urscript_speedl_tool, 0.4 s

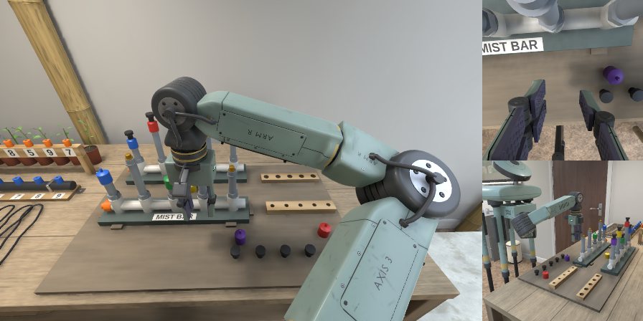R -95 354 308, -1 100 0, 100 1 -5, 40. Base. Head 0 35. Camera 486, 0 58 81, 100 0 0

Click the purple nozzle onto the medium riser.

speedl(in_tool([0.002, 0.180, 0.080, -0.01, 0.01, 0.02]), a=5)
rq_move(170)
set_base([0.000, 0.000, 0.000])
set_head([0.00, 0.00])
